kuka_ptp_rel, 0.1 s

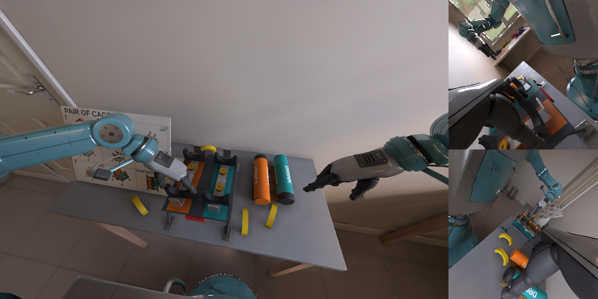R joints 72 72 -56 126 110 -71 -37, 371 -221 992, 0 0 -100, 6 100 0, 63, tips 15 -6 125, 15 100 126, 6 44 74. L joints 80 66 -78 127 102 -58 -39, 364 174 927, 1 -1 -100, 3 100 -1, 62, tips 16 8 124, 16 -92 127, 7 -45 62. Torso joints 273. Base. Head 8 47. Camera 161 11 1328, 68 10 -73, 14 -99 0

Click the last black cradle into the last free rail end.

R: GRIP(62.8)
L: PTP_REL {A1 0.61, A2 0.04, A3 0.56, A4 0.22, A5 0.65, A6 -0.67, A7 0.46}
L: GRIP(62.2)
L: SET_thumb({thumb_x -0.5, thumb_y -4.2, thumb_z 0.2})
L: SET_index({index_x -0.5, index_y -1.8, index_z -0.7})
L: SET_middle({middle_x 0.0, middle_y 1.0, middle_z 6.0})
